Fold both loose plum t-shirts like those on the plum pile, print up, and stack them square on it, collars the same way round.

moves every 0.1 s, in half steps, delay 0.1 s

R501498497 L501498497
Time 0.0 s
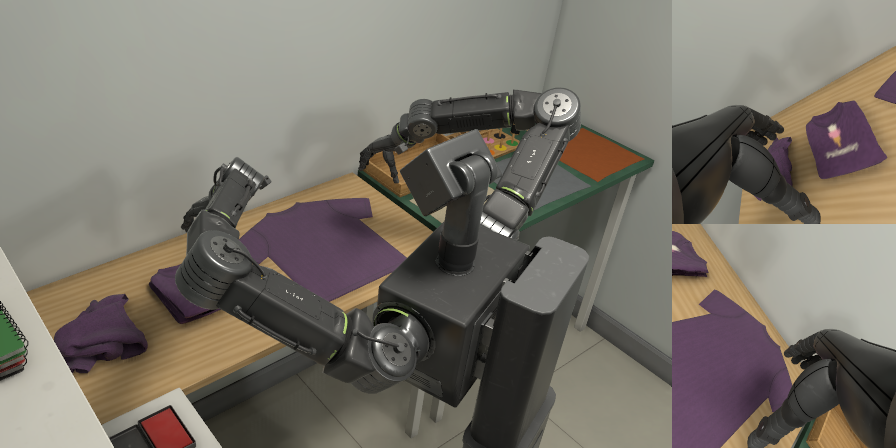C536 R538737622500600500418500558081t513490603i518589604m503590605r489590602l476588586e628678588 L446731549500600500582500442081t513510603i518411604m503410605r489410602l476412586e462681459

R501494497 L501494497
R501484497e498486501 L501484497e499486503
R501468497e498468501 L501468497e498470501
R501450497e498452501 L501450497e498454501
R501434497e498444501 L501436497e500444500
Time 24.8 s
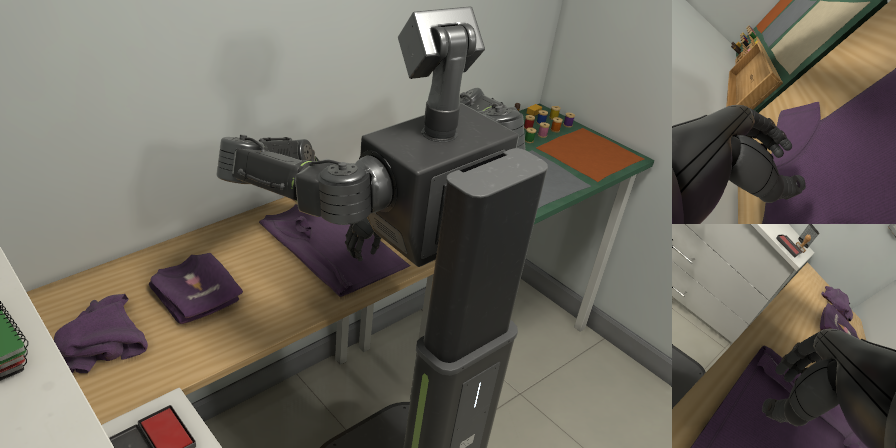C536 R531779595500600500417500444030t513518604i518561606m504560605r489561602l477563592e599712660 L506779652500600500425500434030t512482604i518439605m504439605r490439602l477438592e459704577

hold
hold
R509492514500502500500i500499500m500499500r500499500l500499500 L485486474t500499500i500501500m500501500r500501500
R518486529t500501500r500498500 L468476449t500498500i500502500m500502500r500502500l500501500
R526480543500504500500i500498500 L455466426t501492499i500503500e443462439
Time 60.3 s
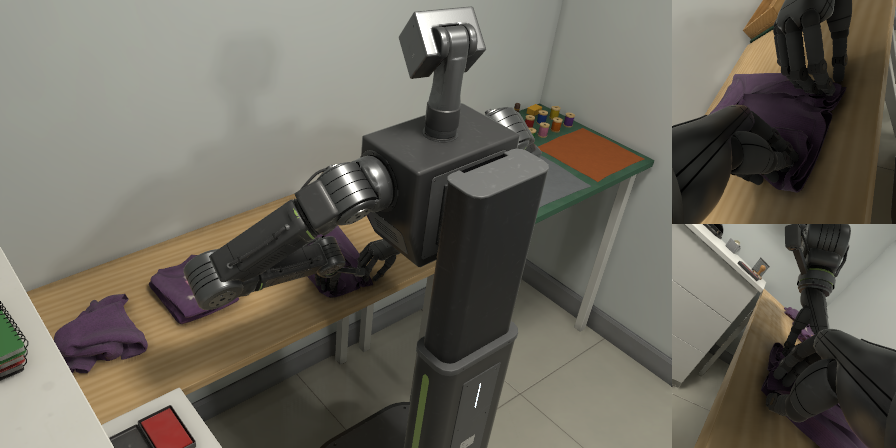C536 R535794591462591481418458460016t512525604i518554605m503554606r489554602l476556592e627732643 L511795581499600500493500400000t512457603i518456606m503458606r489462602l477460592e451732512

Rt500502500i500498500m500498499r500498500l500498500 Lt504478489i498515493m501508495
Rt501505499r500494500l500494500 Lt507465477i497524488m501512492
Rt502519494i500491497m500494498 Lt508464473i497525486m502514492
Rt500503500i500499500m500499500r500498500l501498500
Rt501514495i499492498m500496499r500497500l501498500 Lt508466474
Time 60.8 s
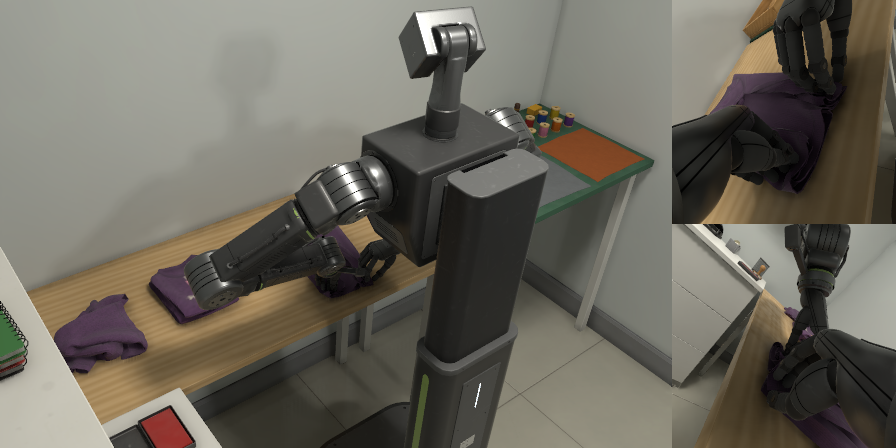C536 R535794591462591481418458460008t513530603i518551605m503551605r489550602l476551592e627732643 L511795581499600500493500400000t512453602i518458606m504459605r489462602l477460592e451732512

Rt503522488i499487495m500493497r500497500l500497500 Lm502512493
Rt505531480i499481491m501489495 Lt509469476
Rt505526482i499481491r500497500l500497500 Li497521488
Rt505521485m501493497r500497500l500497500
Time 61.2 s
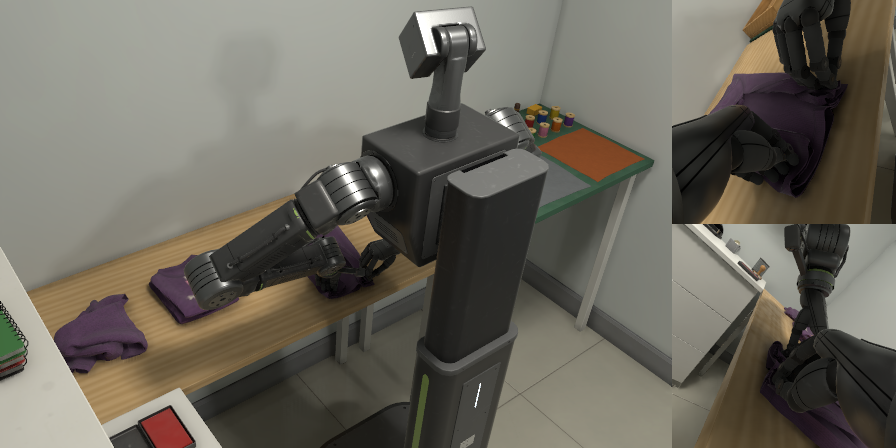C536 R535794591462591481418458460000t513544598i517546604m503545602r489547602l477548592e627732643 L511795581499600500493500400000t511450600i518460605m503461604r489462602l477460592e451732512

Rt505521485i498482491m500493497 Lt509472478
Rt499488507i499502502m499503503r500497500l500497500
Rt499491507i498500502m499500503r500495500l500494500
Rt500492505i499499501m500499502r500495500 Lt508475480m501505497
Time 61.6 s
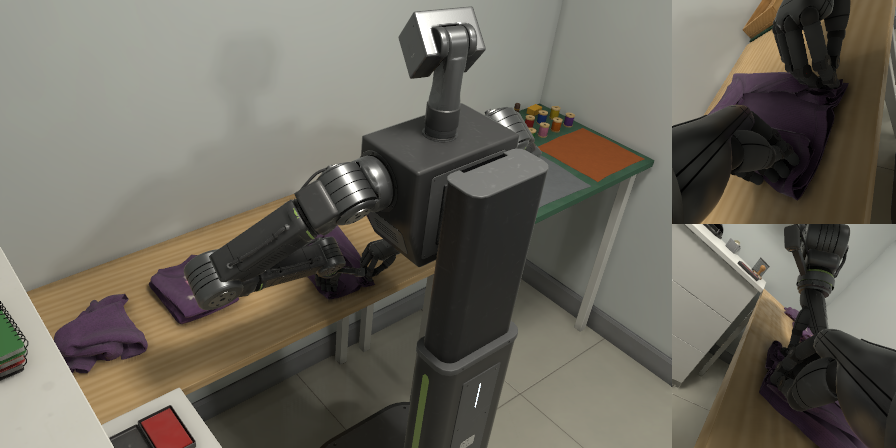C536 R535794591462591481418458460000t513545598i519545604m504544603r489544602l476546592e627732643 L511795580500600500493500400000t511446599i518460604m504466602r489462602l477460592e451732512

Rt500498503i499494500m500496501r500495500 L502500499
Rt500503500i500493499m500495500
Ri500493499m500495500
Rt501509497i499492497m500496498
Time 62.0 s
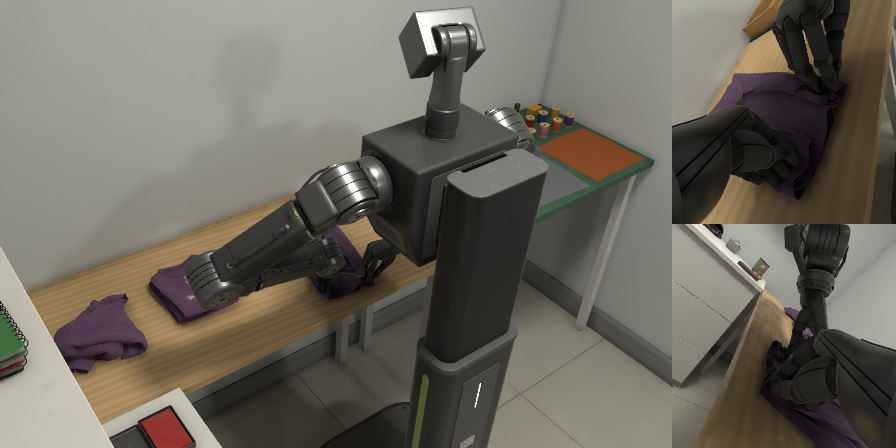C536 R535794591462591481418458460000t512537605i518545606m503543606r489539603l476540592e627732643 L511795580500600500493500400000t511445598i518460604m504466602r489462602l477460592e451732512

Rt503526489i498484493m501492496
Rt506539476i497477488m501488493
Rt508542471i497474485m501487492
hold
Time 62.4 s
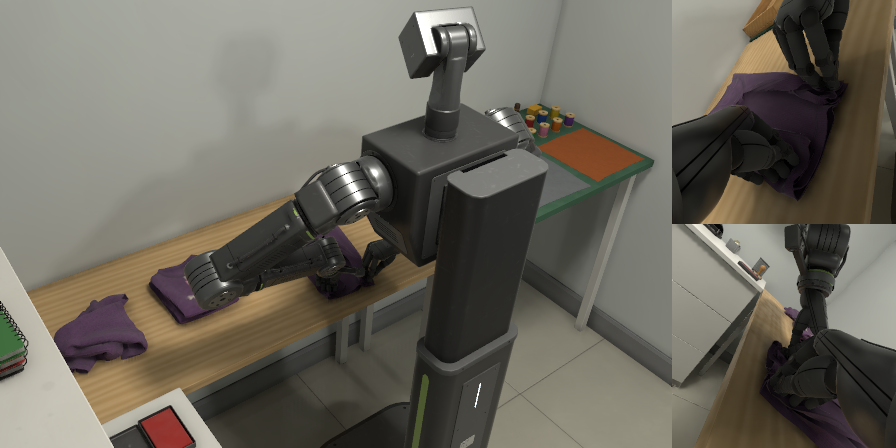C536 R535794591462591481418458460000t511542604i518542606m504542606r489538602l476540592e627732643 L511795581499600500493499400000t511445598i518460604m504466602r489462602l477460592e451732512

hold
Rt508537473i497477487
R502494499501504497500t507533477i497480489m501488493r500501500 L501496497t507479484i497518490m501503498r500499500
R503484501502510490500t504516490i498490495m500495496r500505500l500504500 L501486497500502500500t504495496i498508495m500497500r500495500l500497500
R503476501503516483500t502497500i499500499m500501499r500506500l500506500 L501478497502504499500t502514505i499499500m500492503r500493500l500495500
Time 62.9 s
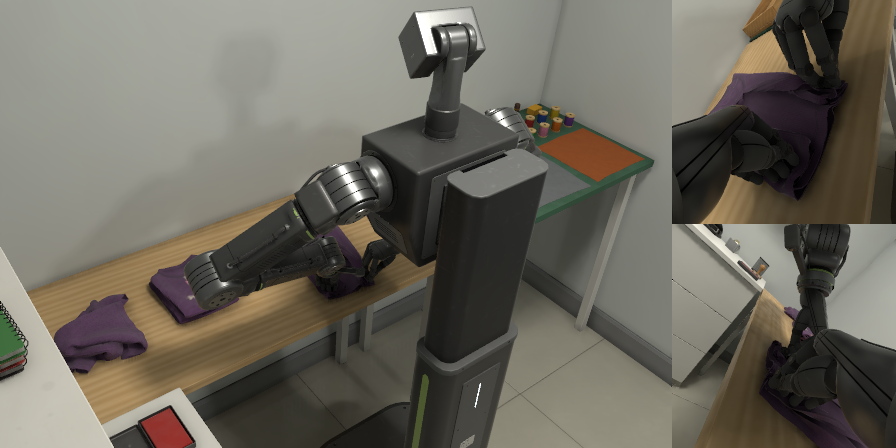C536 R535794591463591482418458461000t512544603i518541605m503542606r489538602l476540592e627732644 L511795580499600499493499400000t510445598i518461604m504466602r489462602l477460592e451732512

R503472501502520477500t502484502i501510501m500508500r500508500l499511501 L499474498502506499500t503523506i501488502m499486504r500489500l500490500
R503474501503524474500t503490502i501504501m500502500r500504500l500504500 L499476498502506499500t502521507i501494502m499489505r500496500l499495500
R502480499503528474500t502485502i500509501m500507500r500508500l500507500 L500480500500506500500t501526507i500489501m499488504r500493500l500493500
R497486499504534476500t501493501i500502500m501502500r500504500l501502499 L500486500500506500500t501522508i500492502m499488505r500498500l500497500
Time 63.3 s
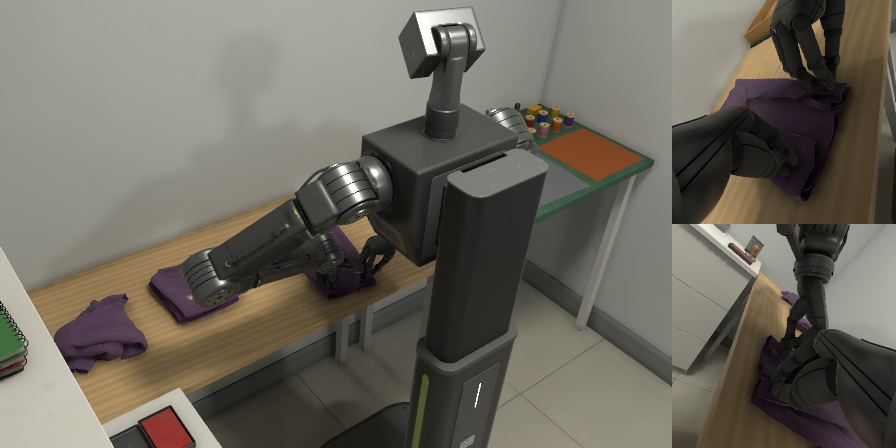C536 R536791591471595486411468469000t511537603i518546606m503547605r489546602l476549593e626731645 L511792580500600500491500400000t512448597i518460603m504465600r489453602l477452592e450730512

R495490498503538479500t500492500i500507499m501507500r500508500l501507500 L500490500500508500500t500528508i502485501m499485504r500493500l500493500
R491494500502542481500t500497500i500503500m501503500r500503500l501503500 L501494502500508500500t500524509i502488502m498483506r500498500l500498500
R487496500503544483500t500494500i500506500m500506500r500506500l500506500 L501496502500510500500t499530509i502482502m498480506r500494500l500494500
R485498501503546483500i500503500m500503500r501503500l500503500e468546471 L499496503500510500500t499525509i502486504m498483507r500499500l501499500
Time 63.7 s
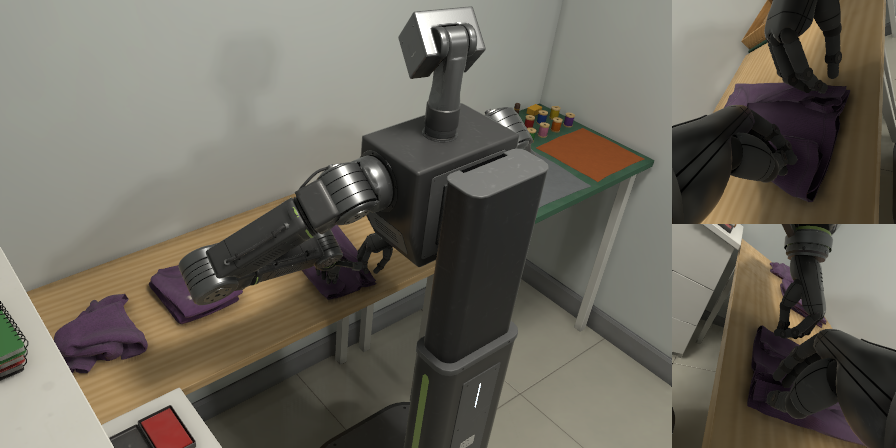C536 R535789591480598492403479486012t512527604i518552605m503552605r489553602l477554592e624734644 L511790581500600500487500401000t512450597i518460600m504464598r489448602l476447592e449729512

R482496500503548483500t500495500i500505500m500505500r501505500l500505500 L499496503500510500500t498530509i503482505m498479507r500495500l501494500
R482496500503548483500 L497496504500510500500t498528509i503486505m498484507r500499500l500499500
R481498498503548483500t500496500i500504500m500504500r500504500l500504500 L499498503500508500500t497532508i503480506m498479507r500495500l500495500
R486498498503544483500t500496500i500504500m500504500r500504500l500504500 L499498503500508500500t497529508i504485506m498485507r501500500l500500499
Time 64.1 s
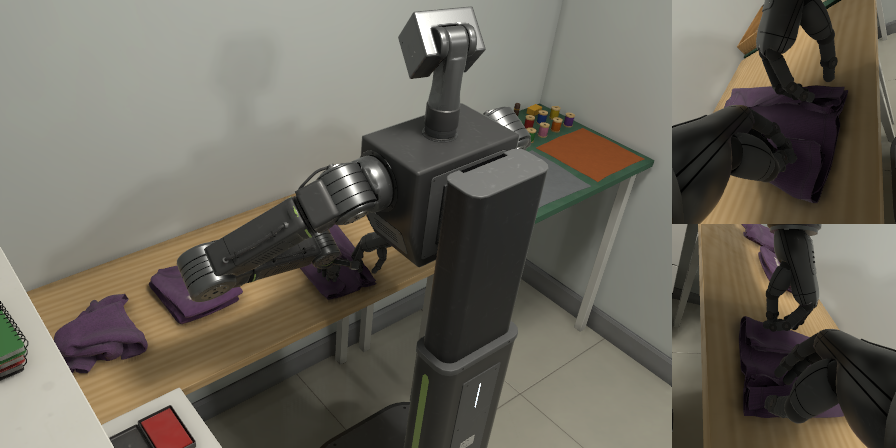C536 R532789592489599497402490514022t512522604i518557605m504557605r490558602l477559592e619742639 L510790581500600500481500402000t512450597i519459599m504460597r489444602l477443592e448728513

R484496494504540485500e472558438 L499500503500508500500t496534507i503478506m498483506r500495500l500495500
R489498496503536488500e510574388 L501500502500508500500t496527508i504486506m498485508r500503500l500503500
R496506500502526490500e527566387 L500506500t496529506i503482504m499483505r500497500l500497500
R503518501503518492500 L502512499t499511501i500494501m500491502r500498500l500497500
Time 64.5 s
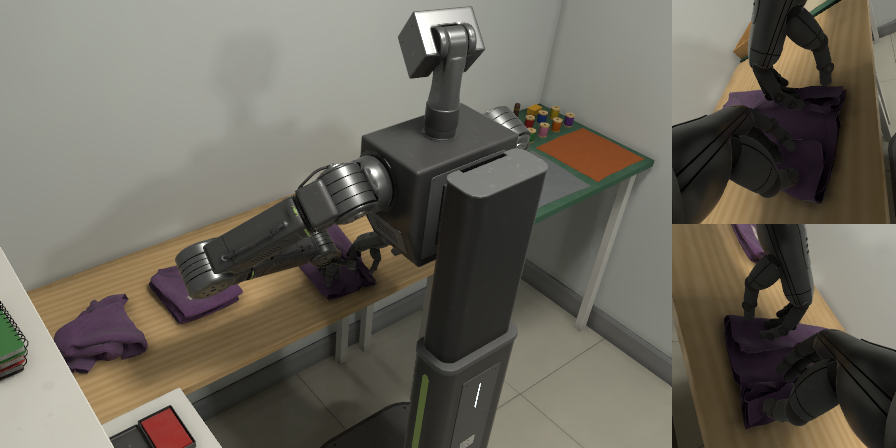C536 R530788592496600499406497533029t512519604i518560605m504560605r490561602l477562592e615751630 L510790582500600500477500403015t510473603i522444605m502447603r489441602l477440592e448727513

R505530502 L502522499t501506500i498495500m501494501r500496500
R503534501t501499500 L502526499m501497501
R503526501 L502522499t502500500i498500500
R502514499500500500500
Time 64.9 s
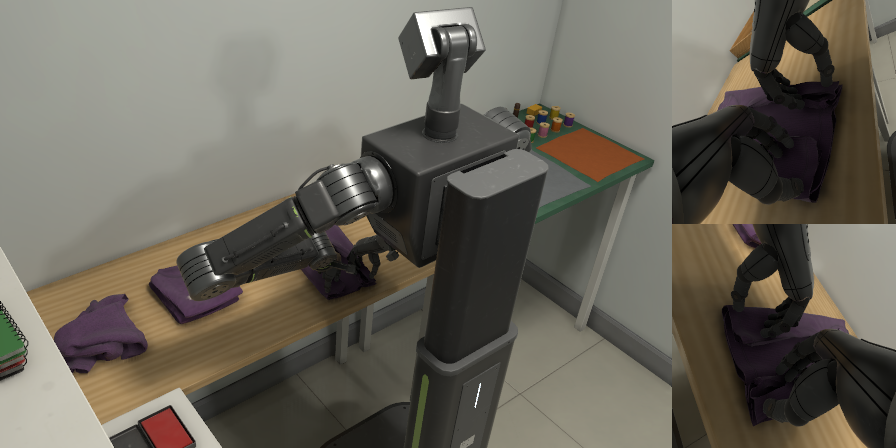C536 R530792592500600500408500540030t512519604i518561605m504561605r490561602l477562592e618756619 L510793582500600500476500403032t510483604i521438605m503439605r489439602l477437592e448728513

Li498501500
R502502499 Lt501500500
Lm500501500
Lt501500500
R502500499 Lt502499500i499501500
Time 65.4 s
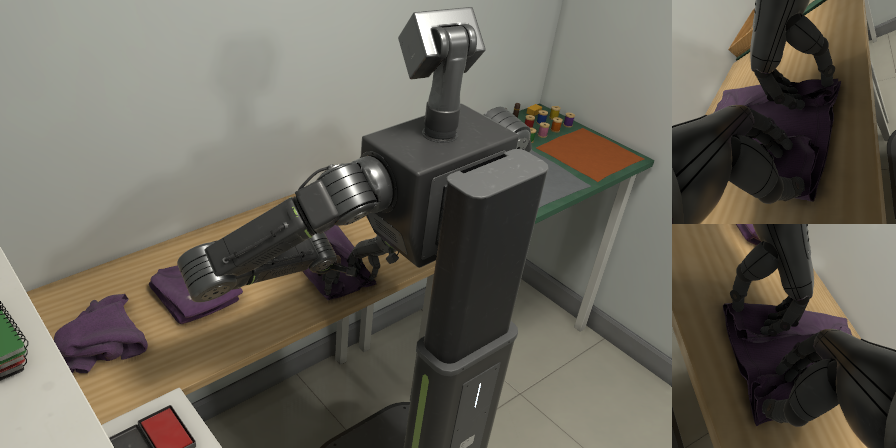C536 R530794592500600500408500540030t513518604i518561605m504561605r490561602l477562592e619756619 L510794582500600500476500403031t511483604i518439606m503439605r489439602l477437592e449728513

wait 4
L502500499
R502502499 L502502499
R502504499
R502506499 L502502499
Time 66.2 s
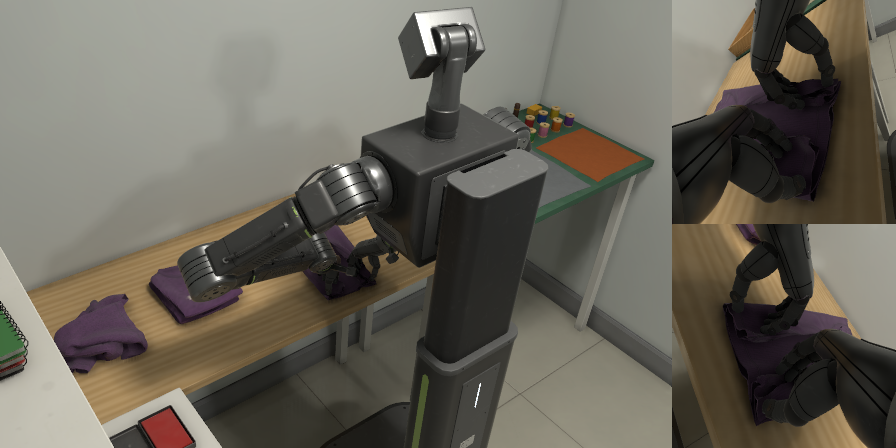C536 R530794592500600500408500540030t513518604i518561605m504561605r490561602l477562592e619756619 L510794582500600500476500403030t513482604i518440606m503439605r489439602l477437592e449728513

R502506499 L502502499
R502506499 L502502499
L502502499
L502502499
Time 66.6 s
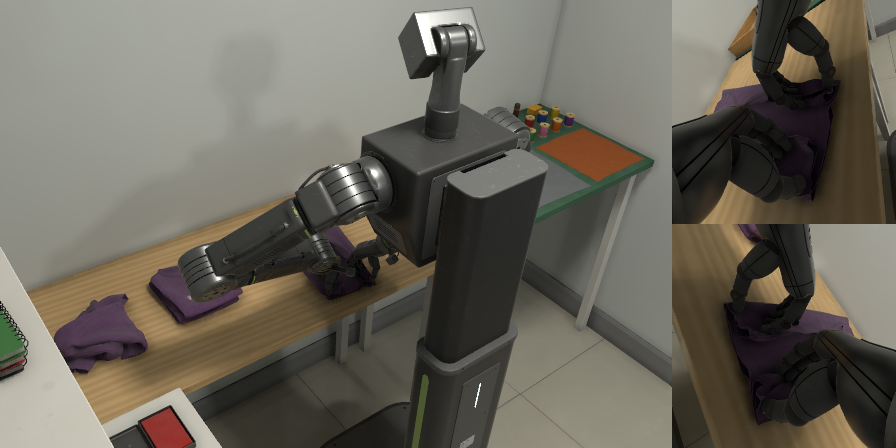C536 R530795592500600500408500540030t513518604i518561605m504561605r490561602l477562592e619756618 L510795582500600500476500403030t513482604i518440606m503439605r489439602l477437592e449729513

R502502499r499500500 L502502499
L502502499
R502504499t499500500 L502502499
hold
L502502499t500500501
Lm501500501
Li500499500
Rt500499501
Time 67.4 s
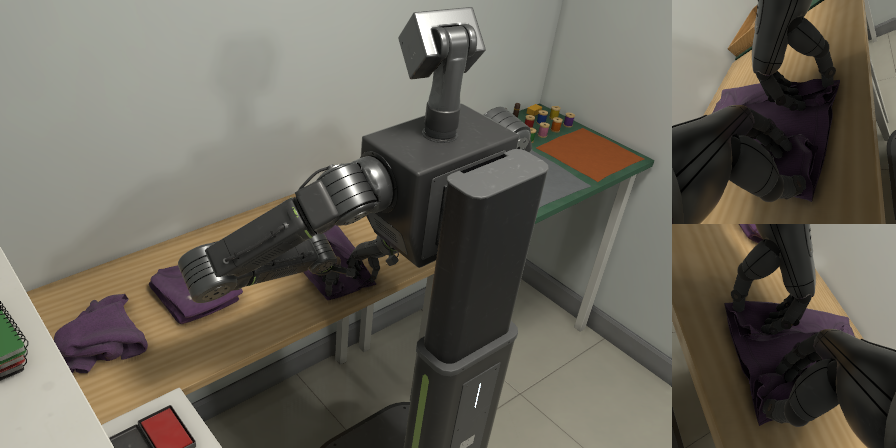C536 R530795592500600500408500540030t512518604i518561605m504561605r489561602l477562592e619756618 L510795582500600500476500403030t513482605i518440605m503439605r489439602l477437592e449729513

Rr501501500
hold
Rt500499500 Lm500499500
Lt500500499
hold
Rt500505499i500498499m500499499r500495500l500495500 Lt500498499i500502499m500502499r500502500l500502500
R500504500t501512497i500494498m500497499r500494500l500494500 L501504502t500496499m500501499r500503500l500501500
Rt502524493i500488497m500494498 Lt501483496i500509498m500505499r500506500l500506500
R498502501t504534485i499482495m500491498 L501502502t503469489i500516496m500508498
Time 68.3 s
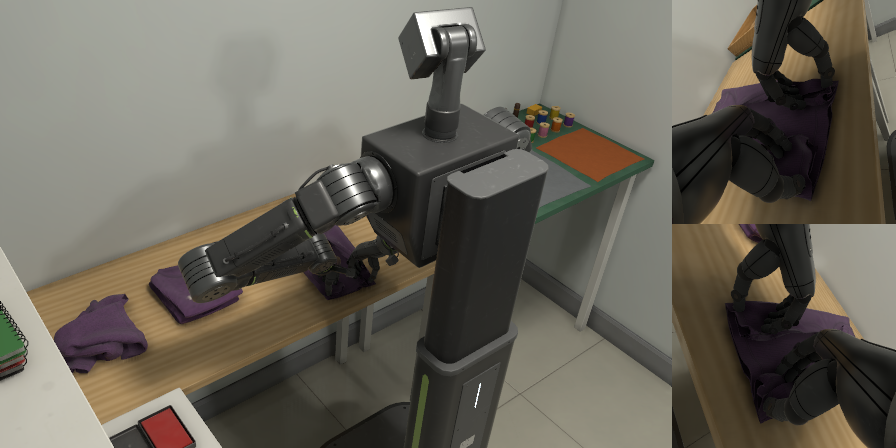C536 R530795592500600500408500540025t513522604i518559605m504560604r490558602l477559592e619756618 L510795582500600500476500403028t513481604i518441605m504440605r489440602l477438592e449729513

Rt504532483i499482494m500490497r500497500 Lt505462481i499521493m500511497
R500502500t503518490i500488496r500496500l500497500 L503502501t504473485m500510497r500504500l500504500
R502504499t502508497i500489497m500496500r500496500l500496500 Lt502486494i499511497m500506499r500505500l500505500
R502504499t501501501i500493499m500498501r500496500l500496500 Lt502494498i500509498m500502501r500505500l500505500
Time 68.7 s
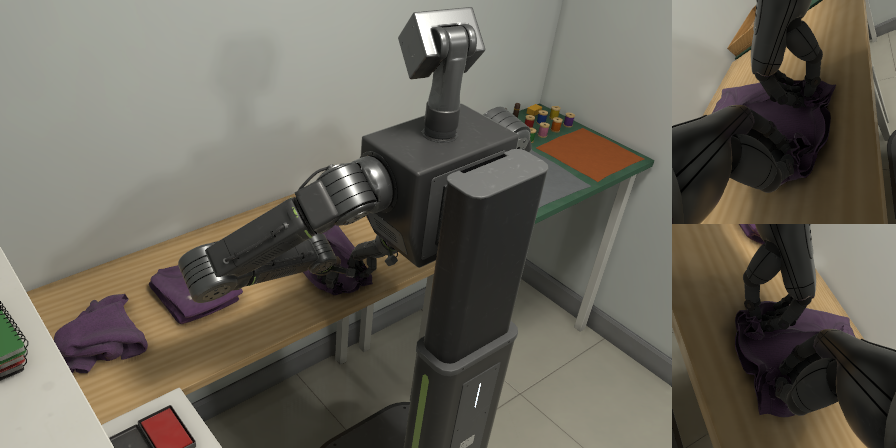C536 R530796592500600500408500540000t513542598i517552604m503553603r490554602l477556592e619756618 L510795582500600500476500403000t513460598i517449603m504450602r489445602l476443592e449729514

Rt500497502i499495499l500496500 L502502499t501500501i501506499m500500501r500505500l501505500
Rt500495503i500496499r500496500l500497500 Lt500502502i501505500m500500501r500504500l501504500
R502504499t500494503i500497499l500497500 L502504499t500504502i500503500r500504500
Rt500494503i500498500m500500501 Lt500505502i500502500m500499501l500502500
